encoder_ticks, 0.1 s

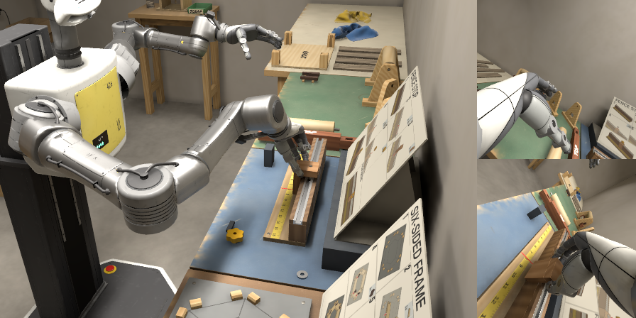R joints 76 45 -63 110 72 -55 -15, 661 17 103, 43 1 -90, -1 100 1, 45, tips 13 19 134, 26 80 136, 7 80 136, -11 46 60. L joints -57 74 53 139 29 -22 126, 461 479 264, 72 -59 -38, -68 -70 -22, 104, tips 9 10 133, 25 -112 135, 6 -113 135, -11 -113 131. Torso joints 579. Base. Camera 808 -1088 750, -24 84 -49, 97 26 -2
2913,2555,1334,3305,2870,1423,1880,45,13,19,134,26,80,136,7,80,136,-11,46,60,1405,2893,2646,3630,2381,1797,3485,104,9,10,133,25,-112,135,6,-113,135,-11,-113,131,579,0,0,2048

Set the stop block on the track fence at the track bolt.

2907,2553,1332,3305,2862,1427,1880,30,13,42,129,24,68,133,6,68,132,-11,46,60,1405,2893,2646,3630,2381,1796,3486,104,9,10,133,25,-112,135,6,-113,135,-11,-113,131,579,0,0,2048
